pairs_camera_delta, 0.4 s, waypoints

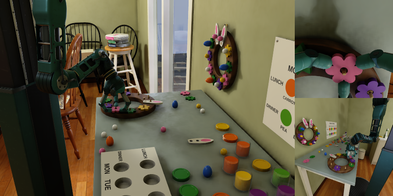R -140 57 1211, 2 93 37, -89 -15 42, 38, tips 0 -28 137, 24 14 136, -24 14 136. Base. Camera 521, -2 -93 -37

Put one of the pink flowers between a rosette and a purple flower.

position x=+0 y=+0 z=+0 grip=+3 thumb thumb_x=+0 thumb_y=-3 thumb_z=+0 index index_x=+1 index_y=+1 index_z=+0 middle middle_x=-1 middle_y=+1 middle_z=+0 | base forward=+0 left=+0 turn_left=+0.0
